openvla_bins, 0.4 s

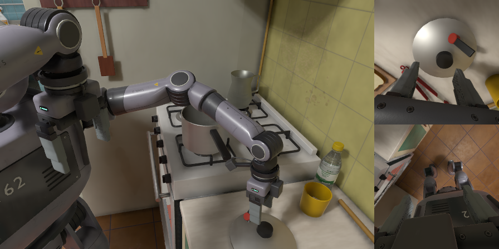R -193 45 467, -1 85 53, -44 47 -76, 94. L 204 237 691, 8 89 45, 63 -39 67, 62. Camera 708, 1 -85 -53

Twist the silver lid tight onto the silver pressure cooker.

128 128 128 128 128 128 255 141 139 136 128 128 127 168
